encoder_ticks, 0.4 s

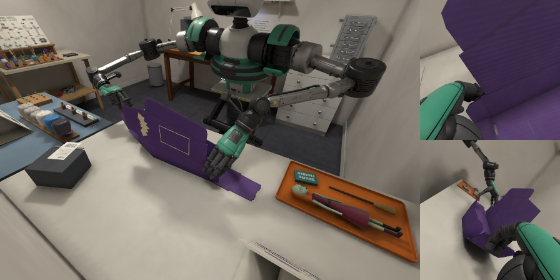R joints 72 65 -72 67 149 -83 -99, 508 -310 859, 0 49 -87, 3 87 49, 52, tips 15 13 124, 24 80 125, 6 80 125, -9 40 66, -21 39 60. L joints 93 74 -98 121 54 -44 75, 517 204 844, 3 -36 -93, -99 -11 1, 96, tips 15 14 122, 21 -110 122, 4 -104 125, -13 -119 114, -27 -100 105. Torso joints 197. Base. Camera 917 463 1272, -66 -47 -59, -59 80 3
2866,2786,1234,2812,3744,1103,923,52,15,13,124,24,80,125,6,80,125,-9,40,66,-21,39,60,3107,2892,936,3423,2661,1550,2905,96,15,14,122,21,-110,122,4,-104,125,-13,-119,114,-27,-100,105,197,0,0,2048

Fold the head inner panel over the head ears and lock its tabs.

2879,2726,1237,2710,3731,1034,892,52,15,14,125,24,80,125,6,80,125,-10,40,66,-21,39,59,3107,2891,935,3420,2663,1551,2903,96,15,13,122,21,-110,122,4,-104,125,-13,-119,114,-27,-101,104,197,0,0,2048
